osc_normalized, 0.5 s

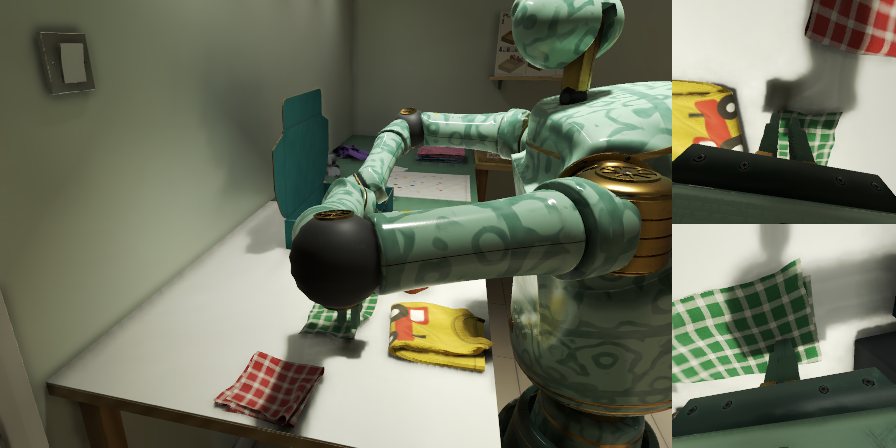R 449 -86 794, 0 -1 -100, 1 -100 1, 0. L 439 107 821, -1 0 -100, 99 -14 -1, 14. Base. Camera 284 767 1266, 24 -90 -37, -97 -26 0

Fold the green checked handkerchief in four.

[0.000, 0.000, 0.000, 0.000, 0.000, 0.000, 1.00, 0.362, -0.055, -0.014, 0.009, -0.006, 0.175, 0.53, 0.000, 0.000, 0.000]
